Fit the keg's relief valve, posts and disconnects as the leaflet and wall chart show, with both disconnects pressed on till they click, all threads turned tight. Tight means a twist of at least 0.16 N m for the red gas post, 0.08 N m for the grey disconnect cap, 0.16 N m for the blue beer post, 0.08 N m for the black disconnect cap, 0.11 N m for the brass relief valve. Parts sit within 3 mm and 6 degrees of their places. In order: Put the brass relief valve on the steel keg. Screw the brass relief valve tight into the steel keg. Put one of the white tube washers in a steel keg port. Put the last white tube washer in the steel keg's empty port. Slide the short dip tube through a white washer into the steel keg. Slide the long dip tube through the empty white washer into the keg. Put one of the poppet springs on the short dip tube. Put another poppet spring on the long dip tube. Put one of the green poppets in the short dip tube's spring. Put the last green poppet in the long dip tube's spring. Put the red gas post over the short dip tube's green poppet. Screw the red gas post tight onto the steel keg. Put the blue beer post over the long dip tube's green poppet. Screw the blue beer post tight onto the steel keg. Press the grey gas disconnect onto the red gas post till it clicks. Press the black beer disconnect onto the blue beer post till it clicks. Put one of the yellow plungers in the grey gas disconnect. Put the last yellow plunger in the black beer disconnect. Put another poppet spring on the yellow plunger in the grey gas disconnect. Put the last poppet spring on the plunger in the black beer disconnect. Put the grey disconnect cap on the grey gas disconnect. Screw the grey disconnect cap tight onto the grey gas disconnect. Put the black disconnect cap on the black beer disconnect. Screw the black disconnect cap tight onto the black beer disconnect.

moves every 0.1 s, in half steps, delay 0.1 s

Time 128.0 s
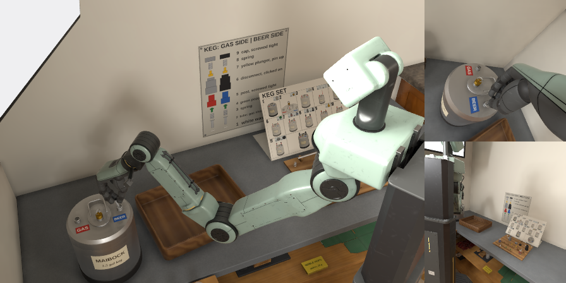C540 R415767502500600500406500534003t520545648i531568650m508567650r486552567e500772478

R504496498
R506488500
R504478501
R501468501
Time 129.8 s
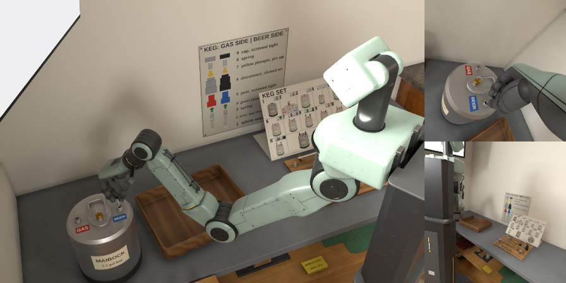C540 R416765502500600500406500534003t520545648i531567650m508567650r486552567e500772478

hold
R500500500
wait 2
R500502500
R500506500
R500506500
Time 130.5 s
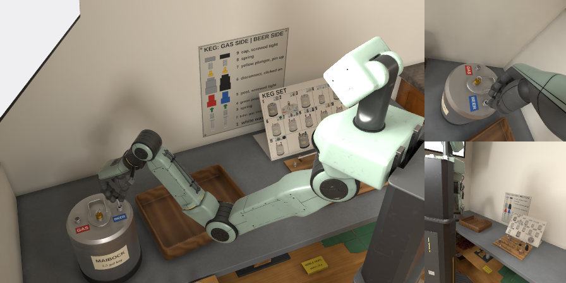C540 R416766502500600500406500534003t520545648i531567650m508567650r486552567e500772478

R500506500
hold
R500502500
R497500500
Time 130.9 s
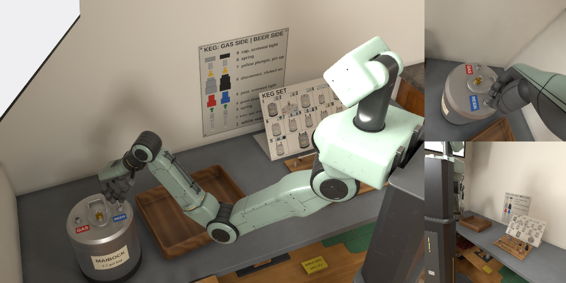C540 R416767502500600500406500534003t520545648i531567650m508567650r486552567e501773478

hold
R497500500
R497500500
R497500500
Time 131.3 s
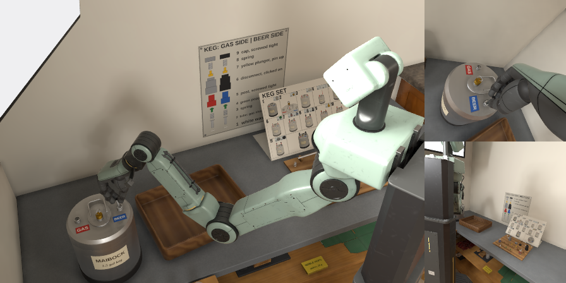C540 R415767502500600500406500534003t520545648i531567650m508567650r486552567e501773478

R497500500
hold
hold
hold
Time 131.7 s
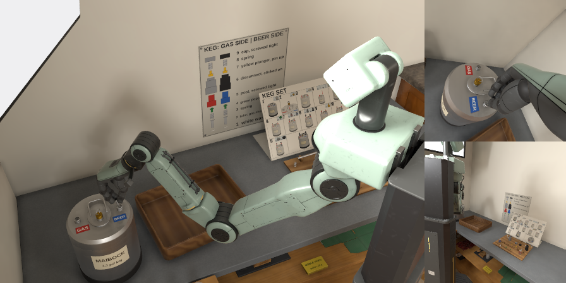C540 R415767502500600500406500534003t520545648i531567650m508567650r486552567e500773478

R499498501
hold
hold
hold
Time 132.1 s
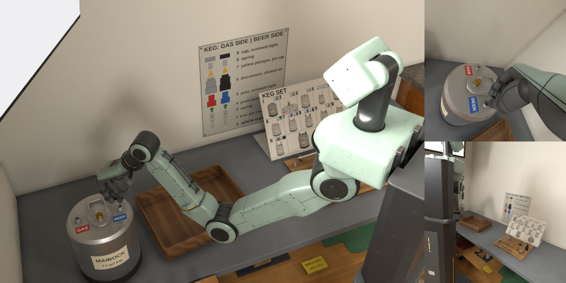C540 R415766502500600500406500534003t520545648i531567650m508567650r486552567e500772478

R500498500
hold
hold
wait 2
R482486508
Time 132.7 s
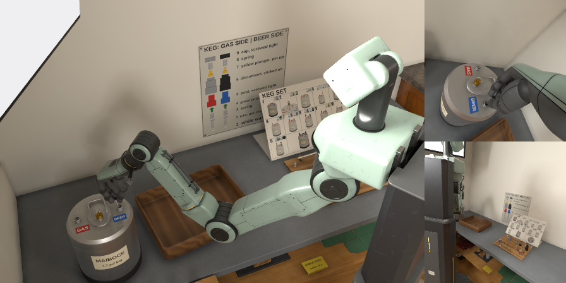C540 R415766502500600500406500534003t520545648i531567650m508567650r486552567e500772478

R461474516500498500500
R435476522500496500500
R416486521500494500500
R425490503
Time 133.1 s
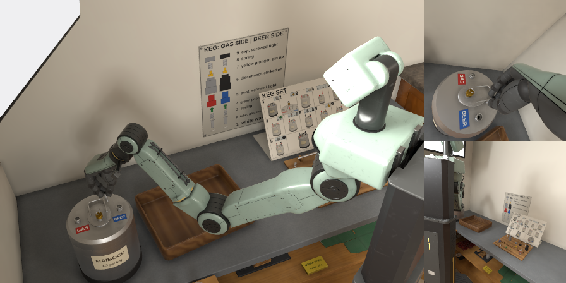C540 R404762506501600500405501532003t520545648i531567650m508567650r486552567e494765481

R447492482500496503500
R463494472502496504500
R471494469500496503500
R474496469
